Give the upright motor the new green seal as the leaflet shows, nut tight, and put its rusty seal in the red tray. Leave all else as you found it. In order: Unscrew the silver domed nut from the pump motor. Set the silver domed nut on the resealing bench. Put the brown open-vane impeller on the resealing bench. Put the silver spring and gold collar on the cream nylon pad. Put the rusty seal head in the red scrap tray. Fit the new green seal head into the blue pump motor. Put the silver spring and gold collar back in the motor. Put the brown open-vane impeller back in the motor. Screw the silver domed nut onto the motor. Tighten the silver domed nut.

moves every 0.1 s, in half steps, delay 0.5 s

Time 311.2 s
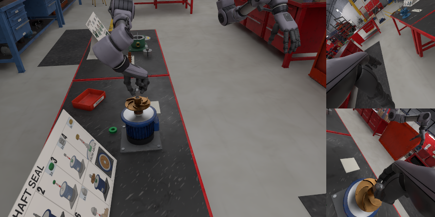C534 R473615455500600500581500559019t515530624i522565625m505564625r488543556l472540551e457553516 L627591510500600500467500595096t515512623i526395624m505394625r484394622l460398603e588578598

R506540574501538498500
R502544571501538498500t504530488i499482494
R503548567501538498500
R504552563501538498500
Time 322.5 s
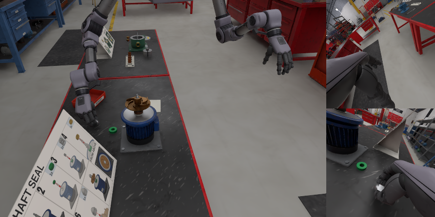C534 R417672479526597502506500400020t515530624i522563624m505566625r488543556l472540551e402589575 L627616510500600500467500595096t515512623i526395624m505394625r484394622l460398603e588603599

R500504500t500513497i500495499m500493498
R499506502499500502500t500504499i500499499m500498499
Rt500499500i500501500m500501500
R501504502499500502500
Rt500499500i500501500m500501500
R501502502499500504500i500501500
R501502502499500510500t500497500i500503500m500503500 L500500500
R504500501499500520500t500492500i501508501m500507500r500499503l500499503
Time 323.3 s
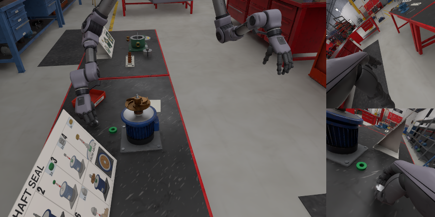C534 R417672479526597502506500400021t515529624i522563624m505566625r488543556l472540551e402589575 L627616510500600500467500595096t515512623i526395624m505394625r484394622l460398603e588603599

R506500500498500531500t500488501i501513501m500510500r500499505l501498505
R508498500499500537500t500492501i501509501m500507500r500499505l501498507
R508500500498500541500t500496500m500503500r500499506
R506500500496500540500r500499505l500500504
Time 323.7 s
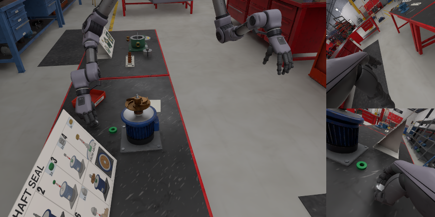C534 R417672479524597501506500400024t515527624i522566624m505568625r488543556l472540551e403589576 L627616510500600500467500595096t515512623i526395624m505394625r484394622l460398603e588603599

R506502500498500541500m500499500r500499504l500500502
R506502500498500541500
R508502500498500541500
R506504502498500541500
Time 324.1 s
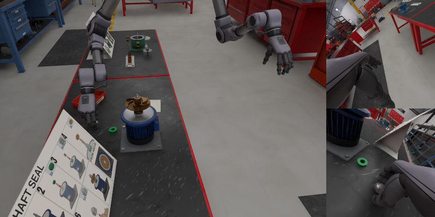C534 R417673479505600501506500400045t515517625i523577626m505578625r488542560l473538555e408594579 L627616510500600500467500595096t515512623i526395624m505394625r484394622l460398603e588603598

R504504499497500536500
R504504499498500531500
R504502501498500522500
R502500501499500512500
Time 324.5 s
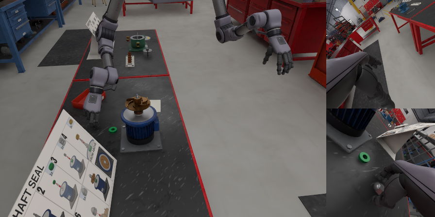C534 R417672479476597499506500400046t515517624i523578626m505577625r489540566l473538559e419600581 L627616510500600500467500595096t515512623i526395624m505394625r484394622l460398603e588603598

hold
hold
hold
hold
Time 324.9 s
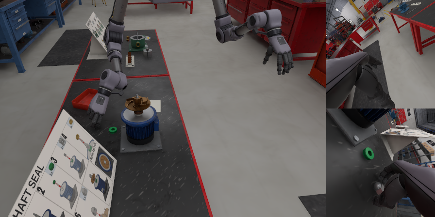C534 R417673479452588498505500400046t515517624i523578626m505577625r489540566l473538559e429604581 L627616510500600500467500595096t515512623i526395624m505394625r484394622l460398603e588603598

Rt500503500i500496499m500497500
Rt500507500i499492499m500493500
Rt500510500i499490500m500490500
Rt500511500i499489500m500489500
Rt500510500i499491500m500495500
Rt500503500i500495500m500495500
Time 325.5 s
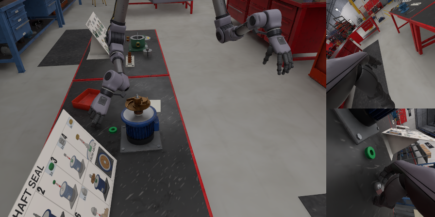C534 R417673479447585497505500400046t515517624i523578626m505577625r489540566l473538559e431605581 L627616510500600500467500595096t515512623i526395624m505394625r484394622l460398603e588603599

Rt501503499i500498499m500498499
Rt502511497i500494498m500494498r500500498l500500498
Rt502519494i499491497m500491496r500500497
Rt502521493i499490497l500500497
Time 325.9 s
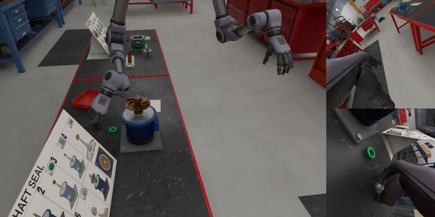C534 R417673479447585497505500400026t515526624i522568625m505567625r489540566l473538559e431605581 L627616510500600500467500595096t515512623i526395624m505394625r484394622l460398603e588603599

R500498500t502521493i499489497m500489496r500500497
R500494500501500498500r500500497l500500498
R498490499501500490500l500500498
R496488499501500482500r500500497l500500498
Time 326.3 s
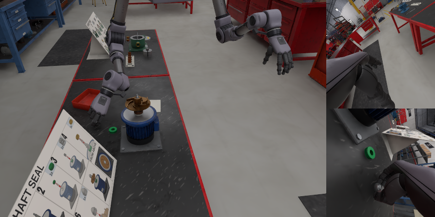C534 R417673479447585497505500400023t515527624i522565625m505565625r489540565l473538559e431605581 L627616510500600500467500595096t515512623i526395624m505394625r484394622l460398603e588603599

R494488498501500471500
R494488498501500465500r500501497l500501498
R494490498502500461500
R494494500502500459500
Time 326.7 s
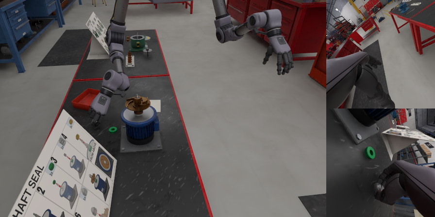C534 R417672479448585497505500400020t515529624i522565625m505564625r489540561l473538556e431605581 L627616510500600500467500595096t515512623i526395624m505394625r484394622l460398603e588603599

R494496500502500459500t502519494r500501499l500501498
R492496498502500459500
R492498498502500459500
R492502500502500459500
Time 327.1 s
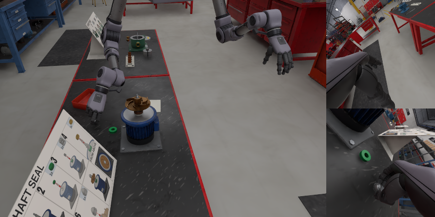C534 R417670479465594498505500400020t515529624i522565625m505564626r488541558l473538554e423602581 L627616510500600500467500595096t515512623i526395624m505394625r484394622l460398603e589603599

R494504500502500459500
R494504500502500459500
R494506500504500462500
R492508500504500462500
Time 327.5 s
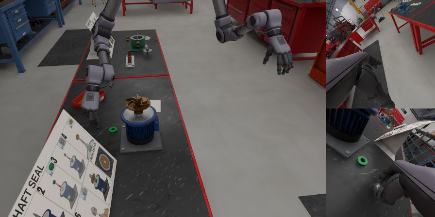C534 R417670479493600499505500400020t515529624i522564625m505564626r488542556l472539551e411596580 L627616510500600500467500595096t515512623i526395624m505394625r484394622l460398603e589603599

R494508498503500464500
R496508499502500468500
R500510500503500474500
R502510501501500482500
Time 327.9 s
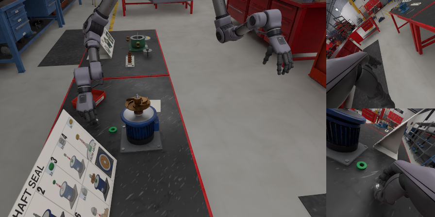C534 R417671479521598501506500400020t515529624i522564625m505564625r488542556l472539551e402589577 L627616510500600500467500595096t515512623i526395624m505394625r484394622l460398603e588603599

R503508503501500490500
R503508503
hold
hold
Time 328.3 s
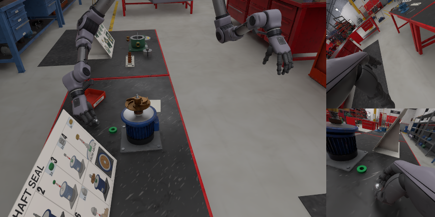C534 R416672479543590503506500400020t515529624i522564625m505564625r488542556l472539551e399585570 L627616510500600500467500595096t515512623i526395624m505394625r484394622l460398603e588603598

R502500501500500500500
hold
hold
hold
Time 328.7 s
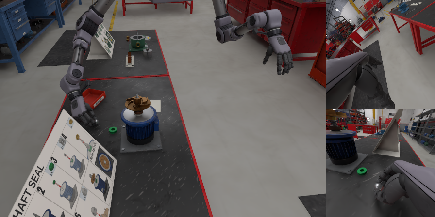C534 R416672479553585502506499400020t515529624i522564625m505564625r488542556l472539551e399584566 L627616510500600500467500595096t515512623i526395624m505394625r484394622l460398603e588603599

R503504503t502517495i499491497m500491496r500501499l500501500
R505506503502498501500t501507498i500496499m500496498r500501500
Rt500499500i500501500m500501500r500499500l500499500
R503506503r500499501l500499500
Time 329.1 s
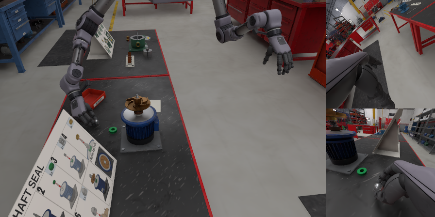C534 R416672479553585502506499400020t515529624i522564625m505564625r488542556l472539551e399584566 L627616510500600500467500595096t515512623i526395624m505394625r484394622l460398603e588603599

Ri500501500
R502500501t500499500i500501500m500502500
R500490500501502504500t500498500i500503500m500503500
R499480502501502513500t500494500i501506500m500507500r500500502l500500502
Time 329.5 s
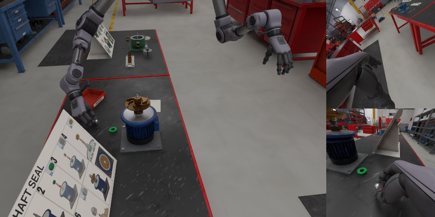C534 R416672479553585503506499400020t515528624i522564625m505564625r488543556l472540551e399584566 L627616510500600500467500595096t515512623i526395624m505394625r484394622l460398603e588603599

R501470502499500520500t500491500i501509500m500509500r500499505l500499504
R504466501497500526500i501508500m500508500r500499505l500499505
R506470500498500531500m500505500r500499505l500499505
R509478498498500532500r500499504l500499504
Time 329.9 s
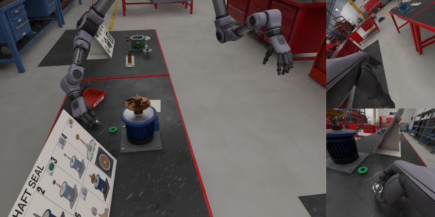C534 R417673479553585503507500400023t515527624i522566625m505565625r488542557l472539551e399585566 L627616510500600500467500595096t515512623i526395624m505394625r484394622l460398603e588603599

R509484498497500534500r500499504l500500503
R506486500497500534500l500500502
R504486501498500532500
R502488501496500530500
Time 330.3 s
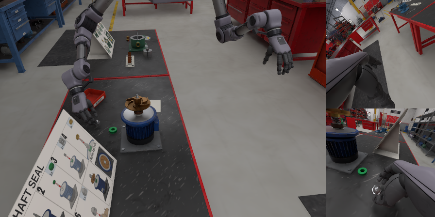C534 R416667479541591503506501400040t515519624i523574625m505574625r489541561l473538555e396582572 L627616510500600500467500595096t515512623i526395624m505394625r484394622l460398603e589603599

R504492499498500524500
R502494499498500516500
hold
hold
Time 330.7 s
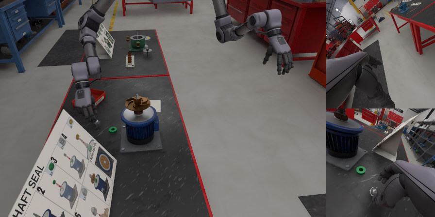C534 R417664479518598502506501400044t515517624i523576625m505576625r489540566l473538559e398585578 L627616510500600500467500595096t515512623i526395624m505394625r484394622l460398603e588603599

hold
hold
R500498500
R500492500e502492501 L500492500e500492500
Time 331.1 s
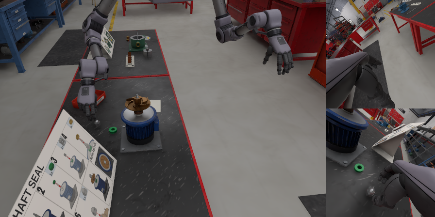C534 R417661479501600500506500400044t515517624i523576625m505576625r489540566l473538559e402589580 L627616510500600500467500595096t515512623i526395624m505394625r484394622l460398603e588603599

R500478500e502478501 L500476500e500476500
R500462500e502462501 L500460500e500462500
R500448500e496452501 L500448500e501454498
R500444500e492448500 L500444500e503454497
R500450500e496454499 L500450500e503456497
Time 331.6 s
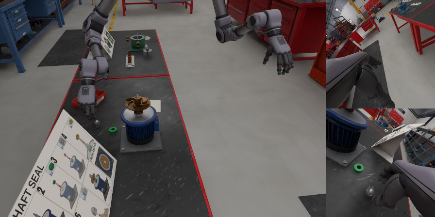C534 R417661479501600500506500400044t515517624i523576625m505576625r489540566l473538559e402589580 L627616510500600500467500595096t515512623i526395624m505394625r484394622l460398603e588603599

R500454500e498456499 L501456498e501456498
R499458502e502458501 L500458500e500458500
R500458500e502458501 L500456500e500456500
R500458500e502458499 L500458500e500456500
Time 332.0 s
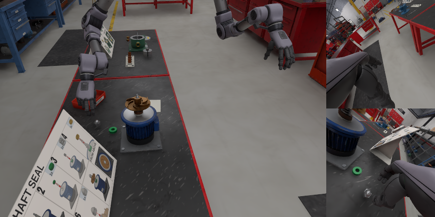C534 R417654479500600500506500400044t515517624i523576625m505576625r489540566l473538559e402582581 L627608511500600500467500595096t515512623i526395624m505394625r484394622l460398603e589596598

R500462500e506462500 L500464500e497458503
R500476500e511472499 L500478500e497466505
hold
hold
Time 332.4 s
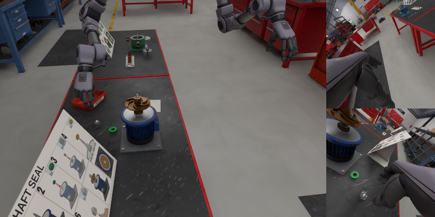C534 R417644479500600500506500400044t515517624i523576625m505576625r489540566l473538559e401572581 L627598510500600500467500595096t515512623i526395624m505394625r484394622l460398603e589587598

hold
hold
L500498500
R505496497
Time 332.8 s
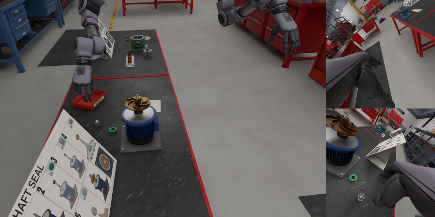C534 R417636479500600500506500400044t515517624i523576625m505576625r489540566l473538559e402564581 L627591510500600500467500595096t515512623i526395624m505394625r484394622l460398603e589578598

R519488492501500502500
R537478485501498502500
R556468477
R570460471500498500500
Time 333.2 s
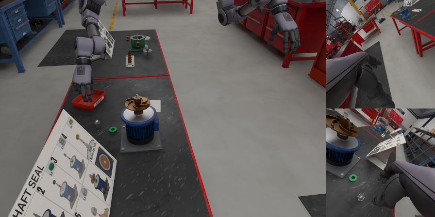C534 R417636479501600500506500400044t515517624i523576625m505576625r489540566l473538559e402564581 L627591510500600500467500595096t515512623i526395624m505394625r484394622l460398603e588578599

R583454466500496500500
R590452464
R591452462500496500500
R591454462
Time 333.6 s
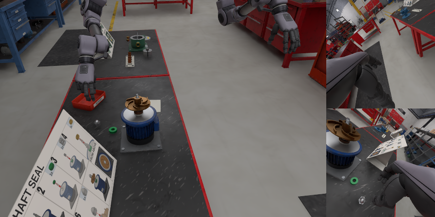C534 R422633477499600500507500400044t515517624i523576625m505576625r489540566l473538559e404566580 L627591510500600500467500595096t515512623i526395624m505394625r484394622l460398603e588578599

R591456462500496500500
R595456461
R593462460502496501500
R586474464
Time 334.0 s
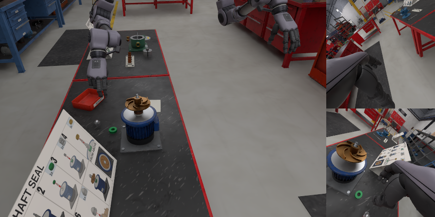C534 R439624470499600500508500400044t515517624i523576625m505576625r489540566l473538559e416573575 L627591510500600500467500595096t515512623i526395624m505394625r484394622l460398603e588578599

R572486469500498500500
R553502479
R532520488500498500500
R516534494
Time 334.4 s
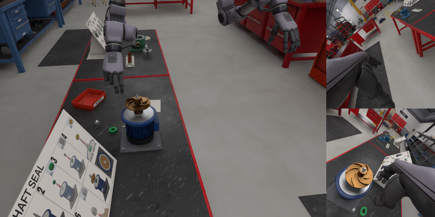C534 R458615462499600500511500401044t515517624i523576625m505576625r489540566l473538559e437580566 L627591510500600500467500595096t515512623i526395624m505394625r484394622l460398603e588578599

R507546498
R500544500
R499534502
R500520500
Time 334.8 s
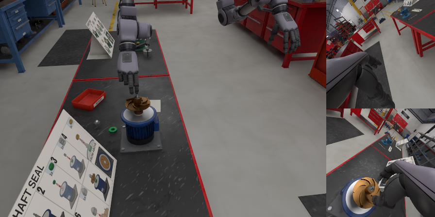C534 R472613456499600501512501401044t515517624i523576625m505576625r489540566l473538559e454581558 L627591510500600500467500595096t515512623i526395624m505394625r484394622l460398603e588578599

R500510500
hold
hold
R500500500
